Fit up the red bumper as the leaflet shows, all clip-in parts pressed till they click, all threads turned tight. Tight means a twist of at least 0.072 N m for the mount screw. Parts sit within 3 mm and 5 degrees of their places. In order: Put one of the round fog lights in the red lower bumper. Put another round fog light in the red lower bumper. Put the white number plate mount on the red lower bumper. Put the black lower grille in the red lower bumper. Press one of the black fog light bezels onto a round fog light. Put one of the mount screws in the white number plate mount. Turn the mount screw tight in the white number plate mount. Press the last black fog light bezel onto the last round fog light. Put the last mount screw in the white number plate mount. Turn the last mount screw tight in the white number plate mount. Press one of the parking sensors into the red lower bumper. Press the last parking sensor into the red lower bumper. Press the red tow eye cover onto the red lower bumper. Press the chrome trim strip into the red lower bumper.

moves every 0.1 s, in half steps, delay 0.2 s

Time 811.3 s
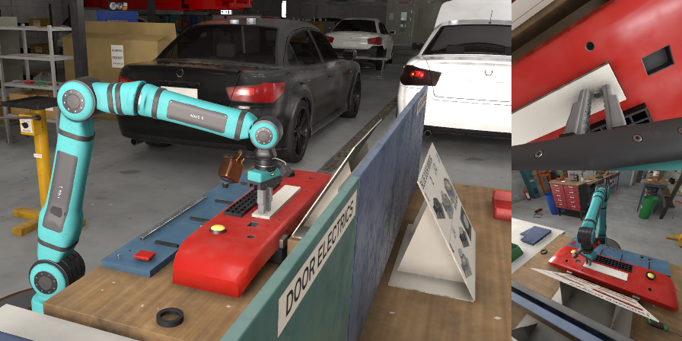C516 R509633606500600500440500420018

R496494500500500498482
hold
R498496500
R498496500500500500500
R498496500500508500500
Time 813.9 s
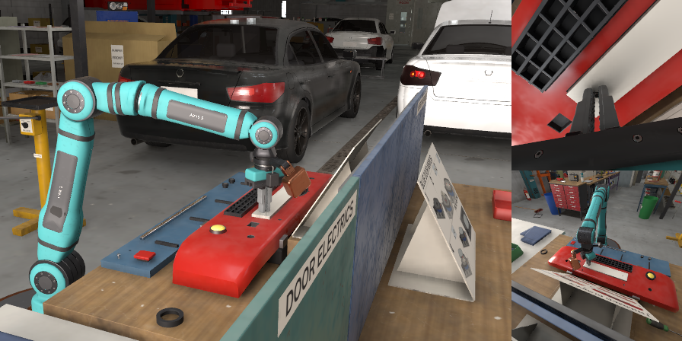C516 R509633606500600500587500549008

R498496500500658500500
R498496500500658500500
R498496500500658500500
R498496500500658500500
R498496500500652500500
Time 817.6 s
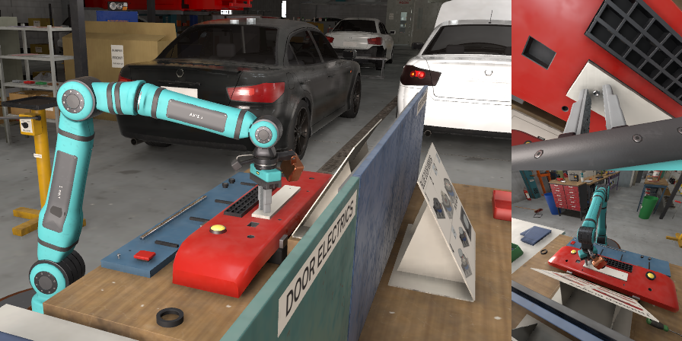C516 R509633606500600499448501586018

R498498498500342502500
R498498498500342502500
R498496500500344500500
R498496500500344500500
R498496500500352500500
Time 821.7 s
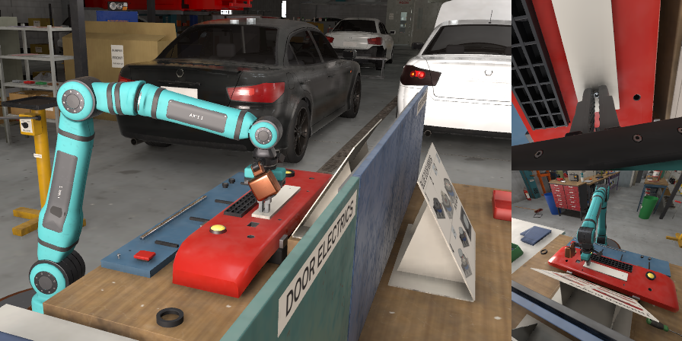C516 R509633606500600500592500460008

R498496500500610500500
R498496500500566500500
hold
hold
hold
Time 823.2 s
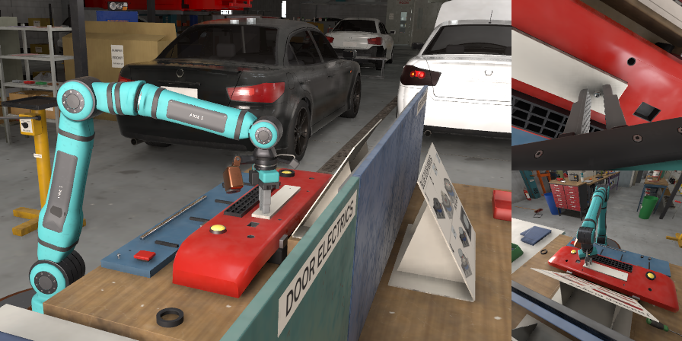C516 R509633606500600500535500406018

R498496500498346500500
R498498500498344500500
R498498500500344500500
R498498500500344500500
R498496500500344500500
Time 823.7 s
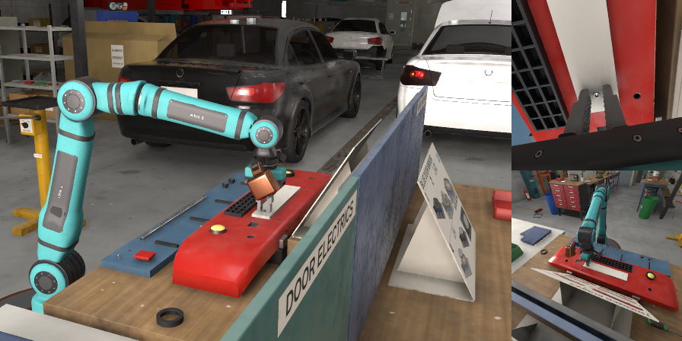C516 R509633606500600500597500475018

R496496500500344500500
R496496500500344500500
R496498498500344500500
R498498498502344500500
R498498498502344500500
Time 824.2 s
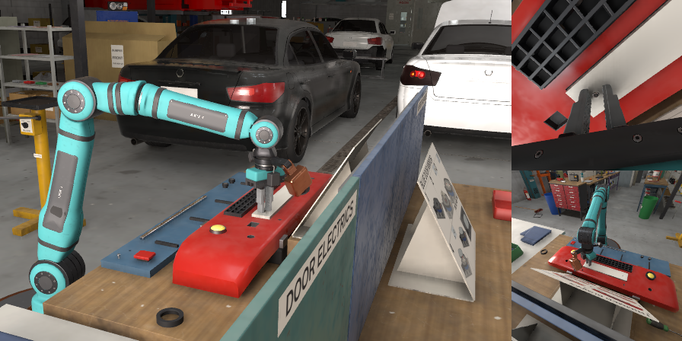C516 R509633606499600499571501571018

R498498500502344500500
R498496500500344500500
R498496500500344500500
R498496500500344500500
R498498500502344500500
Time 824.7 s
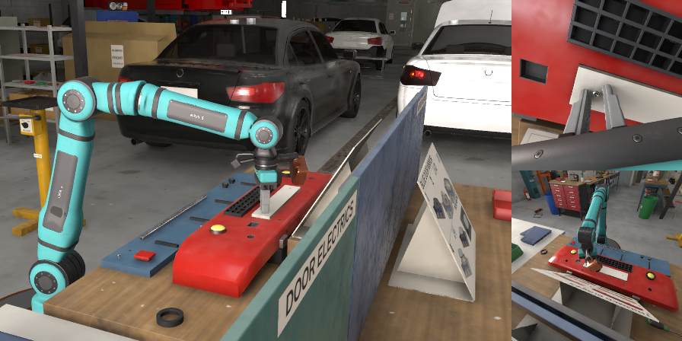C516 R509633606500600499476500597018

R498498500502344500500
R498498500500344500500
R498498500500344500500
R498498500500344500500
R498498500500344502500
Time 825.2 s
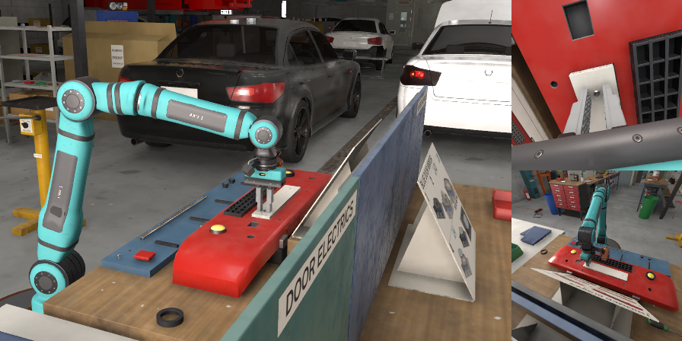C516 R509633606500600500404501529018

R498498498500344502500
R498498498498352502500
R498498500500390500500
hold
hold
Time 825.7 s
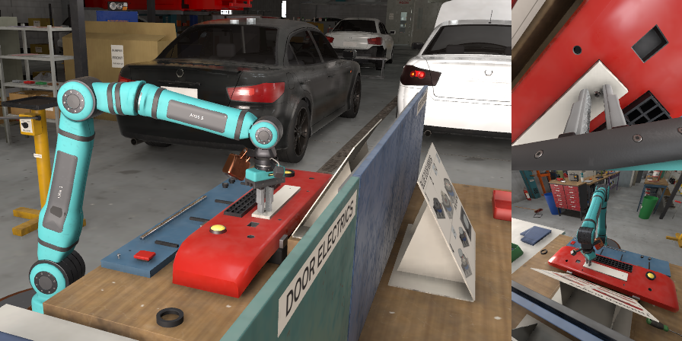C516 R509633606500600500425500434018

R498498500500492500500
hold
R498498498498500500482
hold
hold
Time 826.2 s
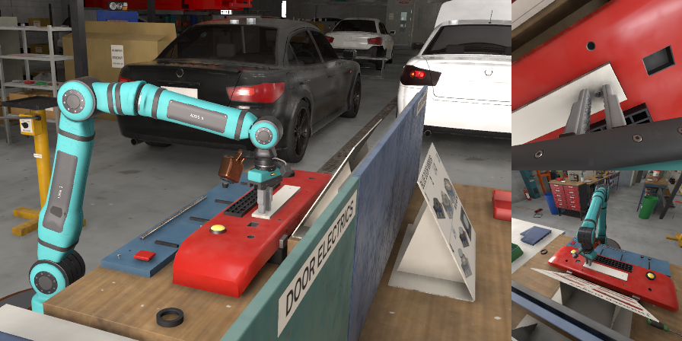C516 R509633606500600500439500420018

hold
R498496500500508500500
R498496502500546500500
R498496502500590498500
R498496502500628498500
R498496502500648498500
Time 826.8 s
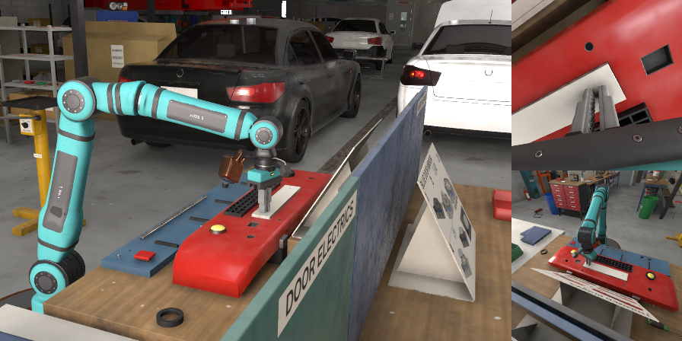C516 R509633606500600500436500423008

R498496502502654498500
R498496502502656498500
R498496502502656498500
R498496502502658498500
R500496502500658498500
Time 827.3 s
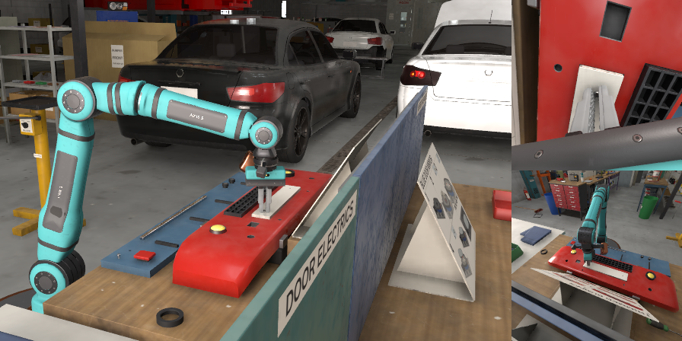C516 R509633606500600499400500504008

R500496502500658498500
R500496502500658498500
R500496502500658498500
R500496500500658498500
R500496500500656498500
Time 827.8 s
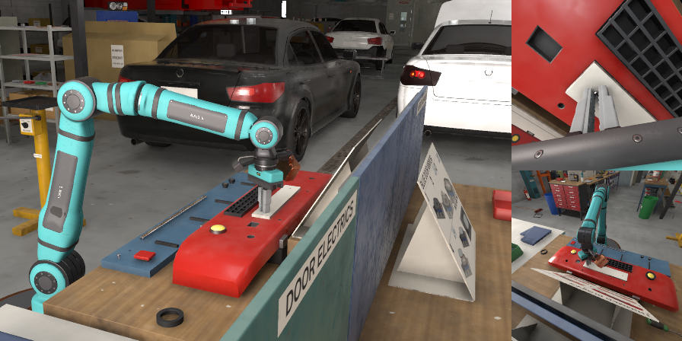C516 R509633606499600500452500588008

R500496500500656498500
R500496500500656498500
R500496500500658498500
R500496500500658498500
R500496500500658500500
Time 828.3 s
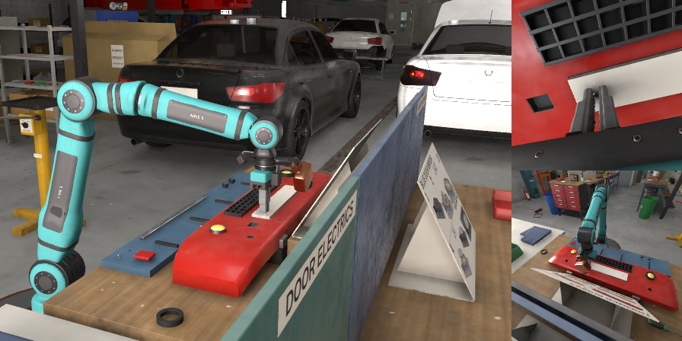C516 R509633606500600500551500586008

R500496500500658500500
R500496500500658500500
R498496500500658500500
R498496500500656500500
R498496500500656500500
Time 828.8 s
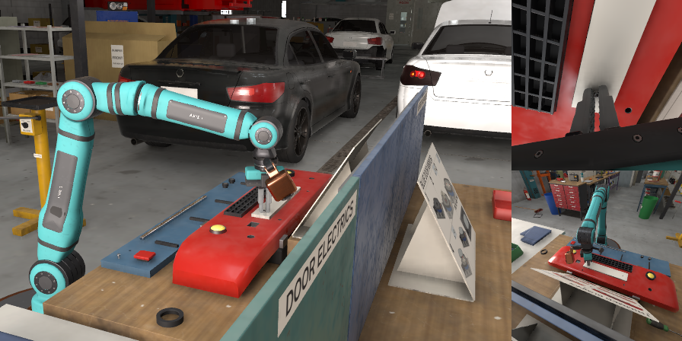C516 R509633606500600500600500500008

R498496500500656500500
R498496500500650500500
R498496500500610500500
R498496500500566500500
hold
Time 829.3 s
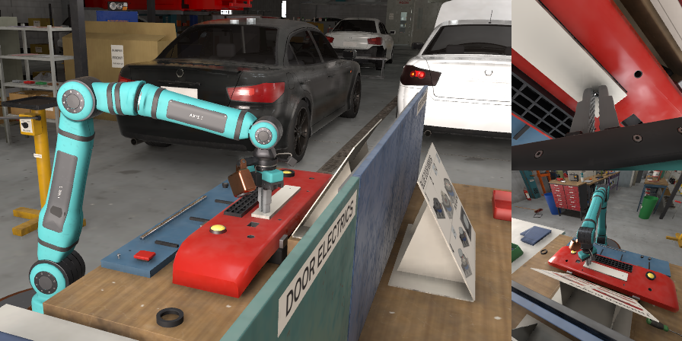C516 R509633606500600500552500414008

hold
hold
hold
R498496500500500500510
hold
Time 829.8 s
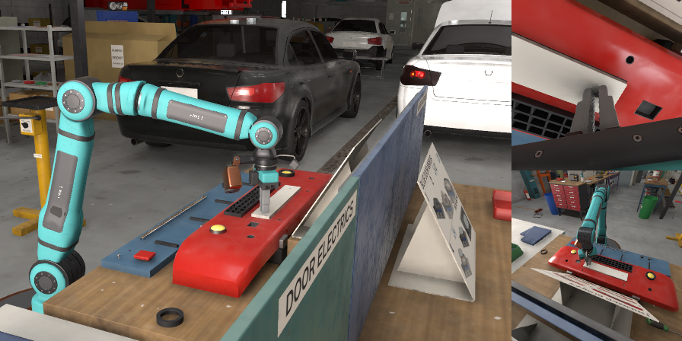C516 R509633606500600500525500403008

hold
hold
R498498500500492500500
R498498500500454500500
R498498500500410500500
R498498500500372500500
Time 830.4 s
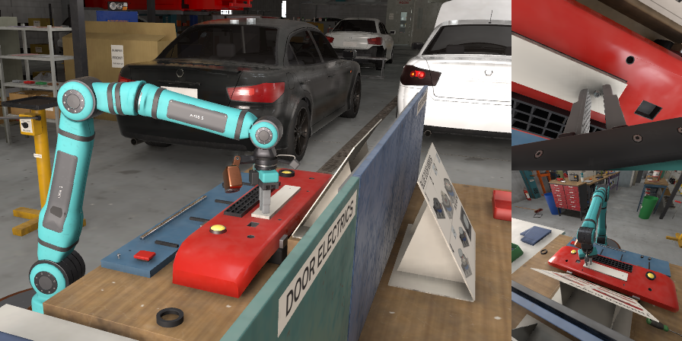C516 R509633606500600500527500404018

R498498500500352500500
R498496500500346500500
R498496500500344498500
R498496500500344498500
R498498500500344498500
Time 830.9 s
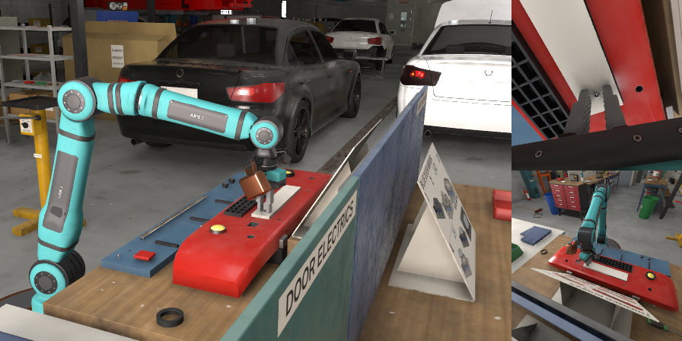C516 R509633606499600500590501456018

R498498500500344500500
R498498500500344500500
R498498500500344500500
R496496500500344500500
R496496498500344500500
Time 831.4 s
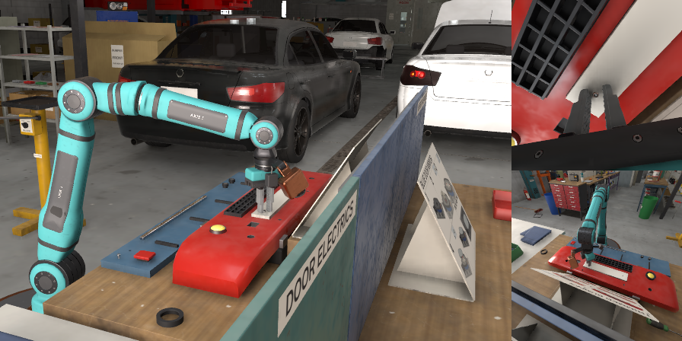C516 R509633606500600500584500554018

R496496498500344500500
R498498498500344500500
R498498500502344500500
R498498500502344500500
R498498500502344500500
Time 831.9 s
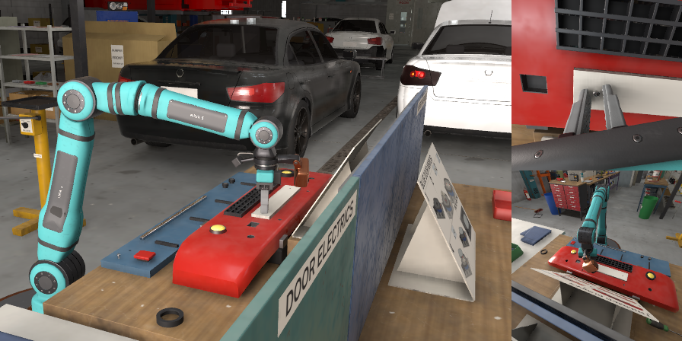C516 R509633606500600499496501600018

R498498500500344500500
R498496500500344500500
R498496500500344500500
R498496500500344500500
R498498498500344500500
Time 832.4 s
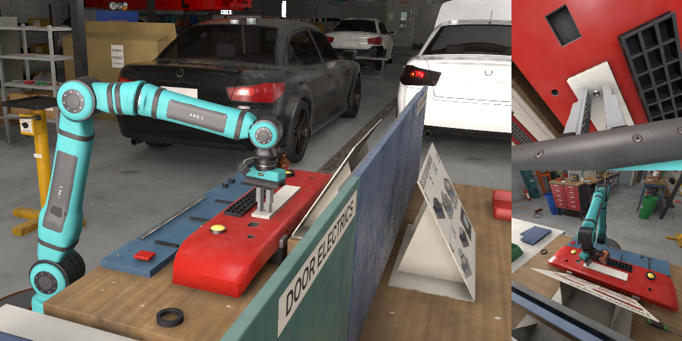C516 R509633606500600500412500548018

R498498500500344502500
R498498500500344502500
R498498500500352502500
R498498500500390500500
hold
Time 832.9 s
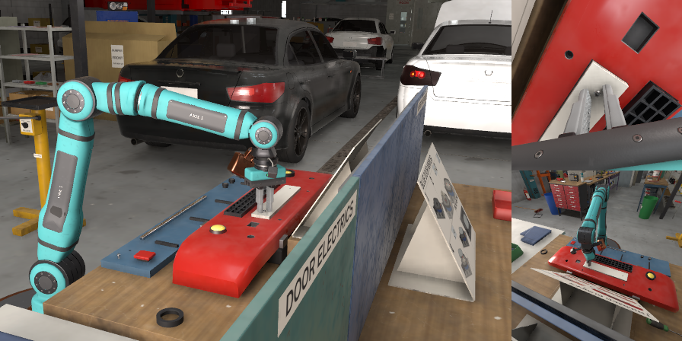C516 R509633606500600500414500449018

hold
hold
hold
R498498500500500500482
hold
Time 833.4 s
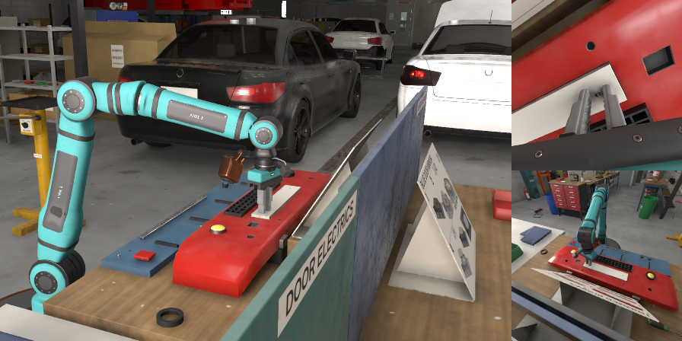C516 R509633606500600500439500421018

hold
hold
R498498500500508500500
R498498500500546500500
R498498500500590500500
R498498500500628500500
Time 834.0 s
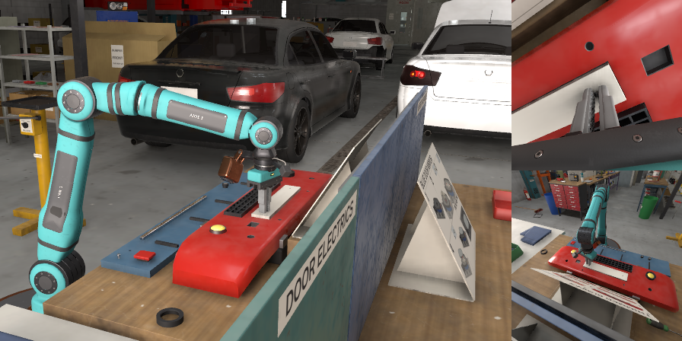C516 R509633606500600500438500422008

R498498500500646498500
R498498502500652498500
R498498502500656498500
R498498502500656498500
R498498502500656498500
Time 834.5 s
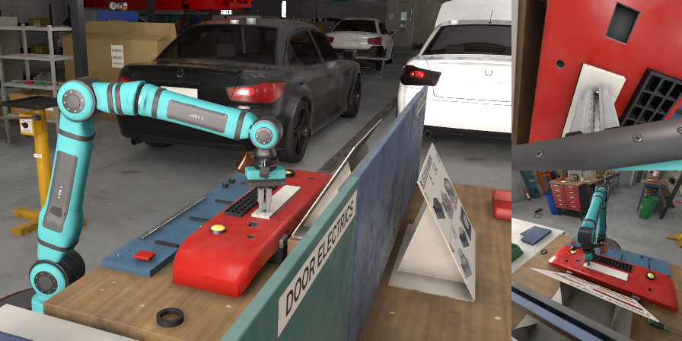C516 R509633606500600500400500494008

R498498500500656498500
R498498500500656498500
R500498500500656498500
R500498500500656498500
R500498500500656498500
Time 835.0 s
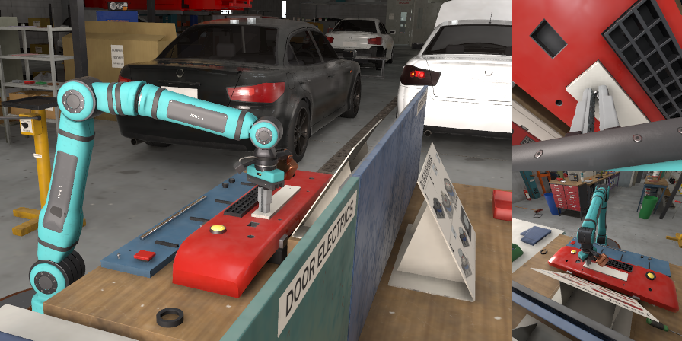C516 R509633606500600500444500583008

R500498500500656498500
R500498500500656498500
R498498500500656498500
R498498500500656498500
R498498500500656500500
